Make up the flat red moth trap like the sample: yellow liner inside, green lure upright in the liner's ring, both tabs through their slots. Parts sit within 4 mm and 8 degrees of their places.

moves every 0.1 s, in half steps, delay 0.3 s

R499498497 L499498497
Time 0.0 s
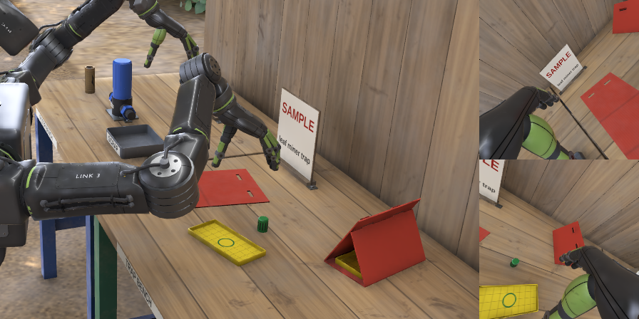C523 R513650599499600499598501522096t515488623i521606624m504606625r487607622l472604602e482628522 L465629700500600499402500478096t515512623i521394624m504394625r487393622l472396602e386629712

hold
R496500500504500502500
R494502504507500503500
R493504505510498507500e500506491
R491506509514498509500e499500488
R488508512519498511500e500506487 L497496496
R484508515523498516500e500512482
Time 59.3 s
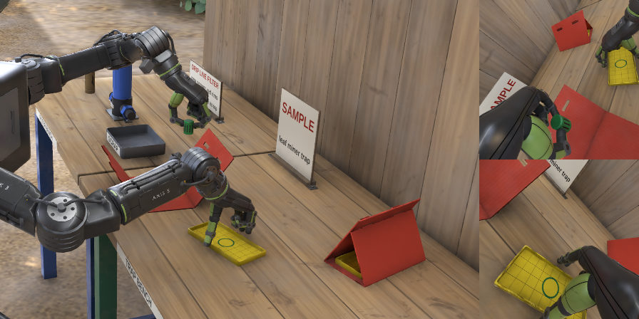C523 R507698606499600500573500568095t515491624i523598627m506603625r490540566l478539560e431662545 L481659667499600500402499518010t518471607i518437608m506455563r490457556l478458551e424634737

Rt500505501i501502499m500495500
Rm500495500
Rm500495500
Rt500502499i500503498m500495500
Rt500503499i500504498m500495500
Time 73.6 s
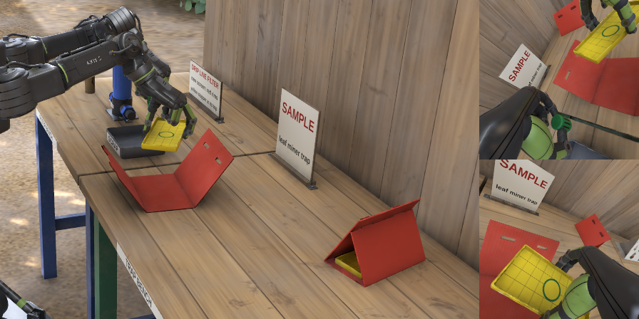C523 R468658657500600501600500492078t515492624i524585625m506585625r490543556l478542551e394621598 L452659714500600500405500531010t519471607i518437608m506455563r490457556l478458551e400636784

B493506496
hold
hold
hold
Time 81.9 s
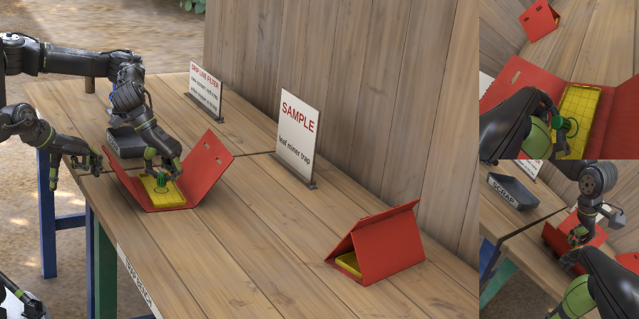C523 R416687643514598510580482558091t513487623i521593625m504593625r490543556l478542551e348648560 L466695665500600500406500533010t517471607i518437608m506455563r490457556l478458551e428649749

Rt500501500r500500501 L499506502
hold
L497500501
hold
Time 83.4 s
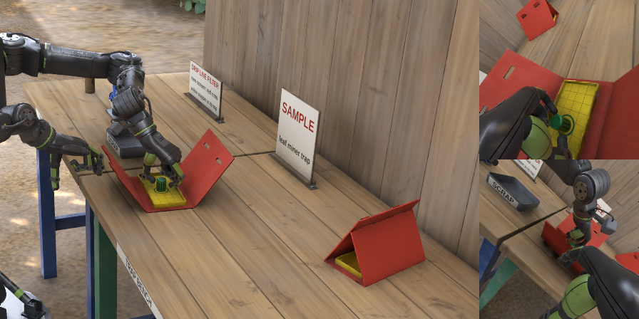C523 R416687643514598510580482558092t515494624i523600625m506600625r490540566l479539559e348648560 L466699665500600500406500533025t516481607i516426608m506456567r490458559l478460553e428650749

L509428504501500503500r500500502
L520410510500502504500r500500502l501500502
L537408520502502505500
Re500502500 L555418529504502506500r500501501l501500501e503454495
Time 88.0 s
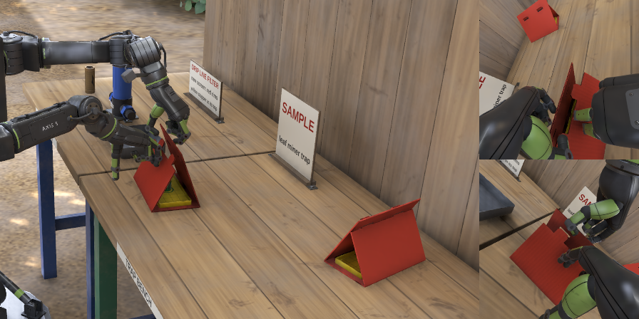C523 R449684656514598510580483557091t515494624i523600625m506599625r490540566l479539559e372646581 L466670670484599507408483536024t517480606i516426608m506457574r490460566l478461559e429636747

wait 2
R502502501 L500498500
R504504502m500502500 L504496502
R504506502 L505496503
R502506501 L504496502i500500499
R502506501 Li500500499
R502506501m499502500 Li500499500
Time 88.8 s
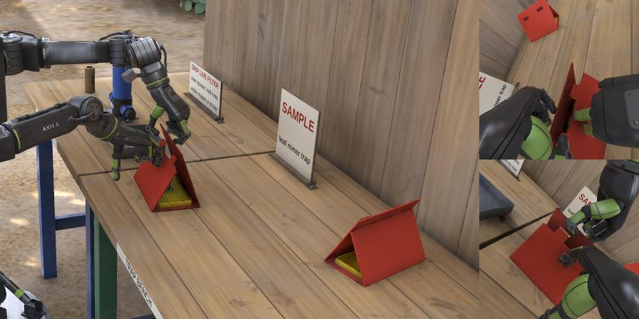C523 R450684657514598510580483557092t515494624i523600625m506600625r490540566l479539559e372647581 L467670670484599507408483536024t517480606i516426608m506457574r490460566l478461559e429636747

R502504501
hold
hold
hold
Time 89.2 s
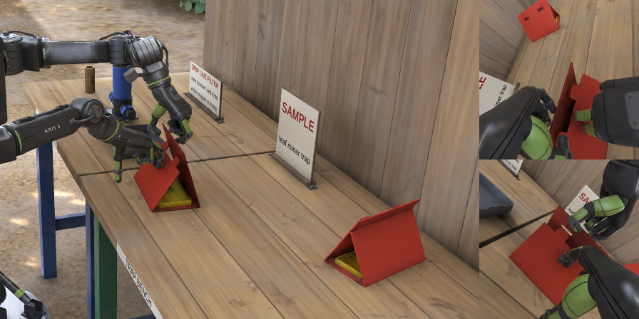C523 R451686657514598510580483557092t515494624i523600625m506600625r490540566l479539559e373647582 L468669670484599507408483536024t517480606i516426607m506457574r490460566l478461559e429636747

R496498498m500501500 L496500498i500501500
R495498497 L494500499
L490502497
Rm500500501 L487502496e499494502
L485504495
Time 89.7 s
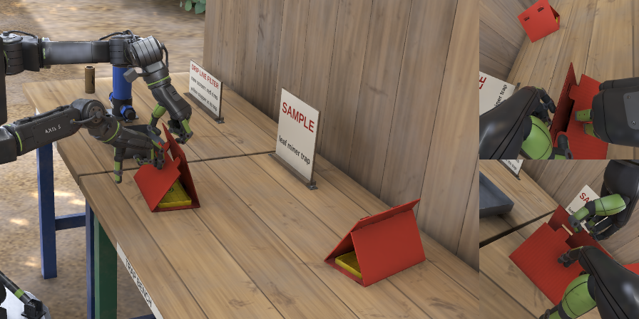C523 R451686657514598510580483557092t515494624i523600625m506601625r490540566l479539559e373648582 L468669670484599506408483536024t517480606i516425607m506457574r490460566l478461559e429636747

R496498500 L485504495
Li500501500
Li500501501
Rm500501499
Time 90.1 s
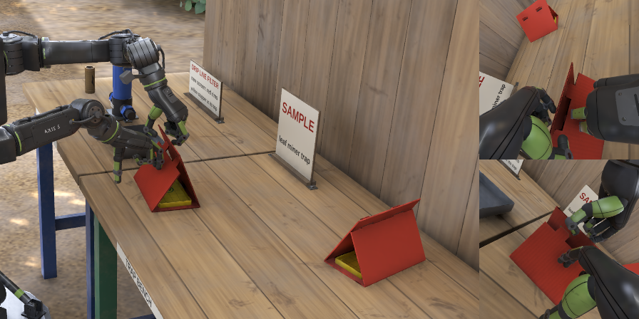C523 R450686657514598510580483557092t515494624i523600625m506600626r490540566l479539559e373648581 L465671669484599507408483536024t517480606i516426607m506457574r490460566l478461559e429635747

hold
L496498498
L493500497
R496498498e502492501 L488502497
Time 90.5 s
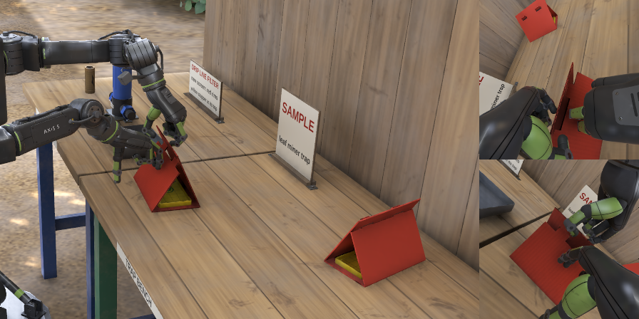C523 R450686657514598510580483557091t515494624i523600625m506600626r490540566l479539559e373648581 L465671669484599507408483536024t517480606i516426608m506457574r490460566l478461559e429636747

R495498497 L488504497i500500499
L488504497
R496500498m500501500 L490504497
L493502497
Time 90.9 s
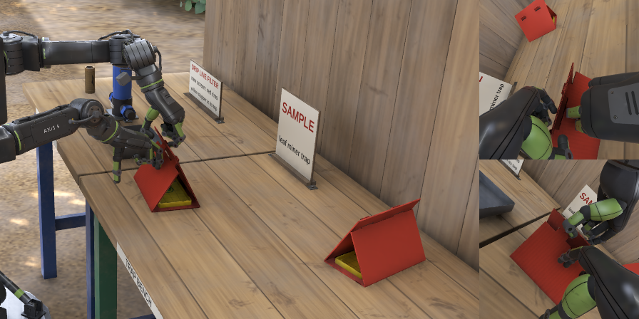C523 R450686657514599510580483557091t515494624i523600625m506600625r490540566l479539559e373647581 L463671669484599507408483536024t517480606i516426608m506457574r490460566l478461559e429636747

L495500497
hold
R496498500m500501501 L498498499
R494498499 L502498501
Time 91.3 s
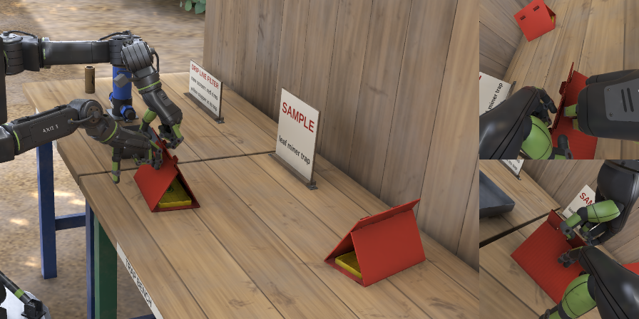C523 R450686656514598510580483557091t515494624i523600625m506600625r490540566l479539559e372647581 L462672668484599506408483536024t517480606i516426607m506457574r490460566l478461559e429636747

R492496498 L508494502
R490494497 L511492505
L505492503
R496496498m500499499
hold
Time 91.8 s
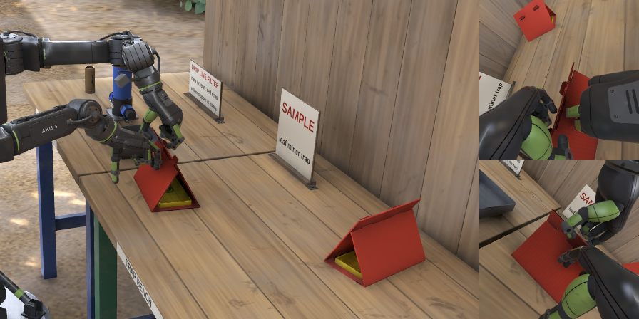C523 R449686656514599510580483557092t515494624i523600625m506601626r490540566l479539559e372647580 L463672668484599507408483536024t517480606i516426607m506457574r490460566l478461559e429636747

hold
R490492493t500494499i500505499m500506500 L501478503t499506503i499494503
R483486485m500507500 L505458509t499510511i499485516
R478478476i500504499 L507444528t499517516i499482517
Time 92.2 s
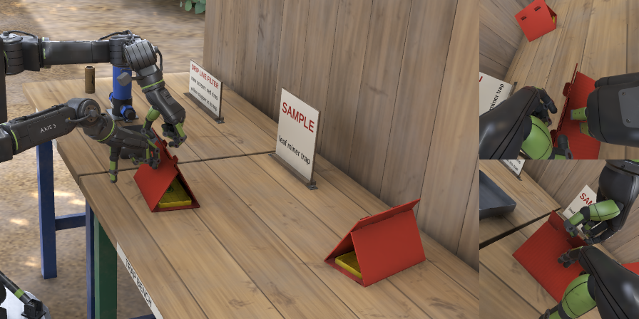C523 R448686656514599510580483557091t515494624i523600625m506600625r490540566l479539559e371646580 L464672669484599507408483536024t517480606i516426607m506457574r490460566l478461559e429636747

R476472471 L507444550t500516514
R484464464 L507458572t502511507i500494503
R493458459 L508480590t501503502
R499456455 L506492598t499501500i500498500
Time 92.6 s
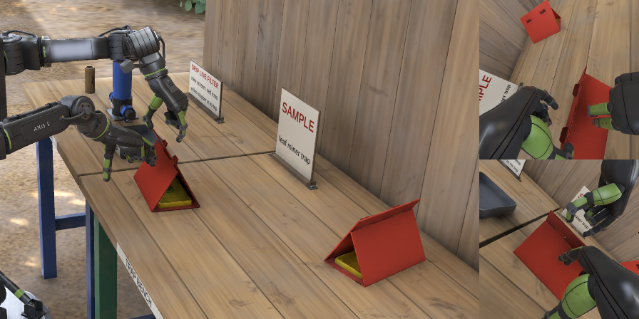C523 R445682652514599510580483557096t515488623i523605624m506606625r490540566l479539559e369645577 L466663673484599507408483536047t516494620i515408624m506457574r490460566l478461559e429633748

R502458454 L504496597t498501500e467504577
R502456454 L499502595499498497500
R502456454 L495510593499498493500
R502454454 L491522591498498490500
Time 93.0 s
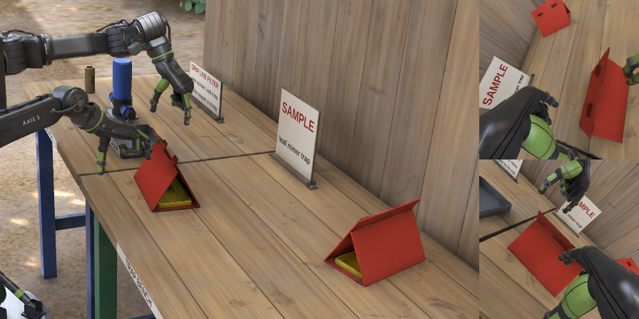C523 R444674643514599510580483557096t515488623i523606624m506606625r490540566l479539559e364642572 L467659693484599506408483536056t516501624i515404625m506457574r490460566l478461559e424633762

R502456454 L489530588494498488500
R502462459 L487536582495496487500
R502468463 L484536574495496487500
R500474471e496482498 L486530557496498489500
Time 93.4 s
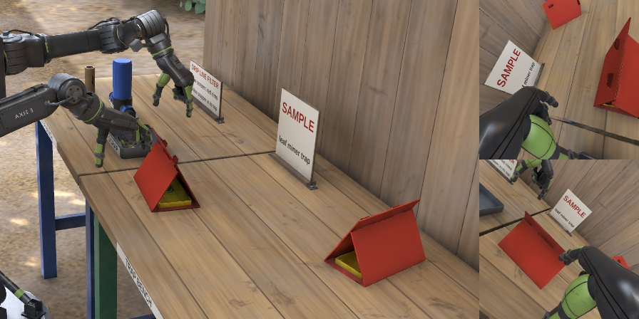C523 R445665634514599510580483557096t515488623i523606624m506606625r490540566l479539559e361638569 L467663713490599504407489535057t515502625i515404625m506457574r490460566l478461559e414636780

R498480481 L490520540497498492500e454502536
R499490488 L495510520
L497500505
L498500499500500500500
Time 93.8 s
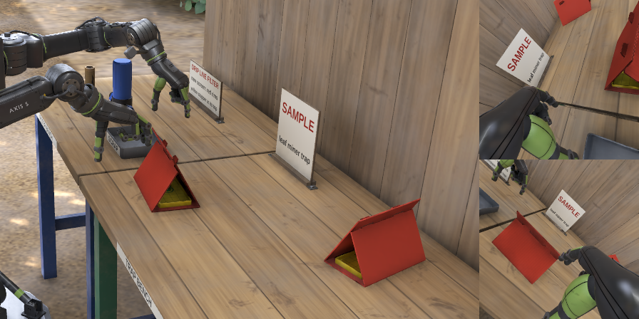C523 R446659627514599510580483557096t515488623i523606624m506606625r490540566l479539559e359636568 L464670727499600501406499533057t515502625i515404625m506457574r490460566l478461559e399640795

hold
R497496501
hold
hold
